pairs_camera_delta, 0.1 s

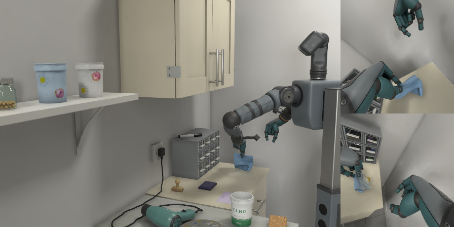R 573 147 1979, -14 99 7, -47 -13 87, 20, tips 15 22 125, 15 71 125, 6 43 74, -10 40 66, -22 39 60. L 407 231 1946, 12 89 45, -30 46 -84, 0, tips 14 -35 125, 17 -50 125, 7 -45 63, -10 -43 56, -22 -42 51. Camera 621, -1 -99 -15

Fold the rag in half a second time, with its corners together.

R: position x=+0 y=+0 z=+1 thumb thumb_x=+0 thumb_y=+0 thumb_z=-1 index index_x=+0 index_y=+0 index_z=+0 middle middle_x=+0 middle_y=+0 middle_z=+0 ring ring_x=+0 ring_y=+0 ring_z=+0 little little_x=+0 little_y=+0 little_z=-1 | L: position x=-7 y=+22 z=-23 rotation rx=+4.9 ry=+0.2 rz=-1.3 thumb thumb_x=+2 thumb_y=-12 thumb_z=-3 index index_x=+2 index_y=+10 index_z=-4 middle middle_x=+0 middle_y=+0 middle_z=+0 ring ring_x=+0 ring_y=+0 ring_z=+0 little little_x=+1 little_y=+1 little_z=+1
